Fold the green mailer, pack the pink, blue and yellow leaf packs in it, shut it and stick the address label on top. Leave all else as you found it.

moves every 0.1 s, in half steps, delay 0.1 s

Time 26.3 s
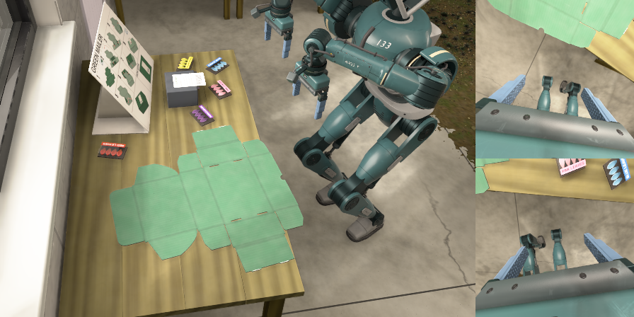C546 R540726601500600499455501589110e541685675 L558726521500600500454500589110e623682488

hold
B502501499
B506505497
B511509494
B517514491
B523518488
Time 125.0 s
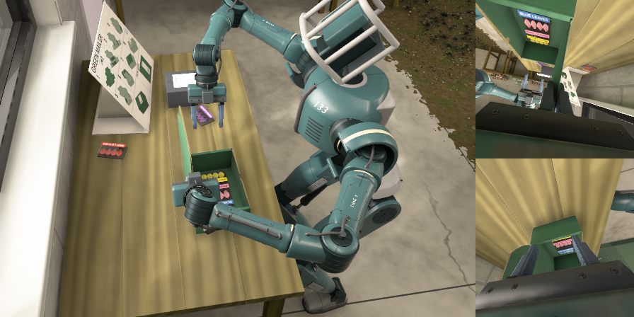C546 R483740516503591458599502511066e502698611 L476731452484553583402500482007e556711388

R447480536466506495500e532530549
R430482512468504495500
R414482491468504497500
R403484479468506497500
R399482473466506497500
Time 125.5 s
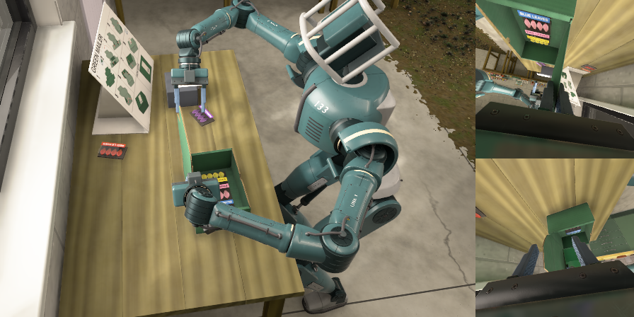C546 R467734524503573431600502506066e508707622 L476731452484553583402500482007e556711388

R407484471468506497500
R433488456476506499500
R464492443486504498500
R488496442 L500500500
R505498456498500500500
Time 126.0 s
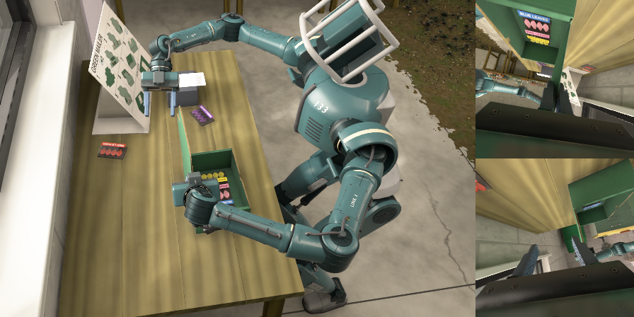C546 R446731514501554416600500501066e500714611 L476731452484553583402500482007e556711388

R527500483500494502500
R542500505500488500500e509496516
R530500509500490500500
hold
hold
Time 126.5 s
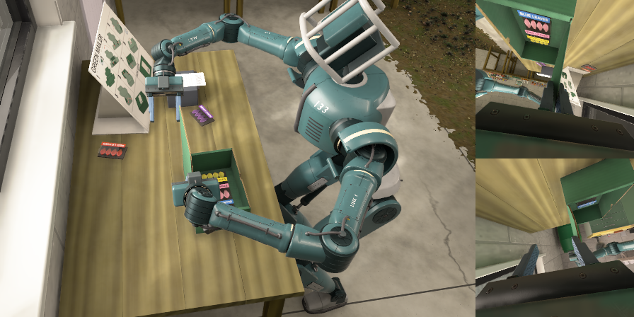C546 R452730509506553415600500507066e499714610 L476731452485553583402500482007e555711388

hold
R522500499500494500500
R544500497500488500500
R552500486500484500500
R549498474500484500500
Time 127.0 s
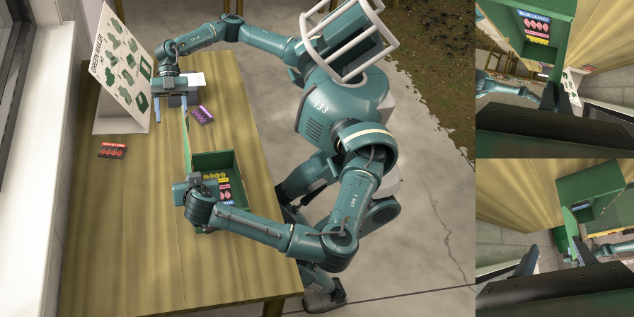C546 R458730509510553416599500512065e500714611 L476731452485553583401500483008e555711388

R543498465500488498500
R537500459500490498500
R529500455
R523500453498498500489
R517498455
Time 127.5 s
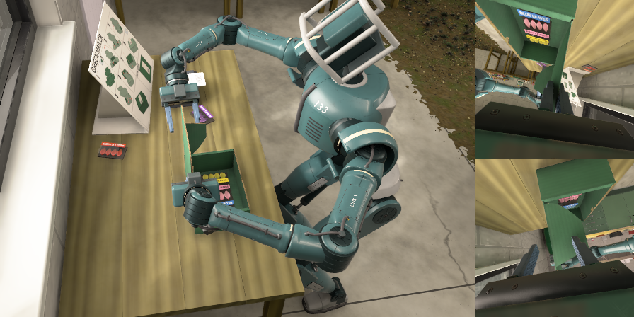C546 R468730499518553417598500521066e498714607 L476731452485553583402500483008e555711388

R511500458500502500477
R501500462
R495500466500500500480
R491500474
R493500480500500500481
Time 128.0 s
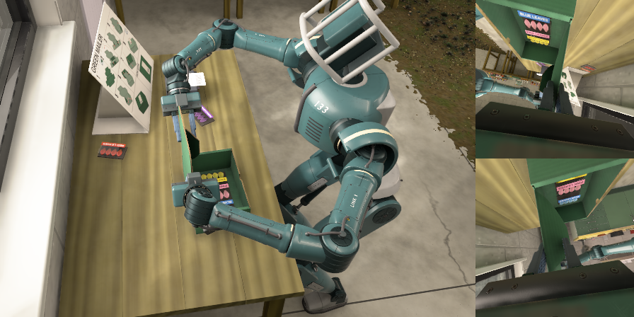C546 R469730489518553417598500522027e494713600 L475731452484553583402500481007e556711388

R496500486e498490490
R498500490e498492492
R500500494500500500497
hold
hold
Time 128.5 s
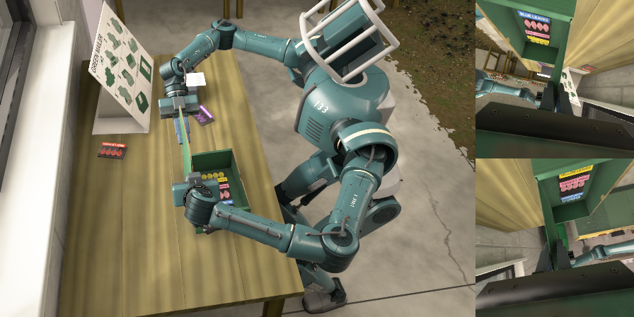C546 R468730486518553417598500521010e493712597 L476731452484553583402500482007e556711388

R502502500500500500496
hold
R500502500500500500509
hold
R500500500
